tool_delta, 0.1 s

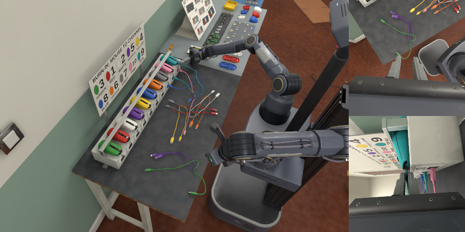R 68 1093 1269, -82 -1 -57, -1 100 0, 6. L 158 841 467, -21 91 35, 85 0 52, 26. Base. Camera 1187, 2 79 61, 100 -2 0

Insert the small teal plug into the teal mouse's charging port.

R504500503500504500494 L500500500500500500500 B500500500
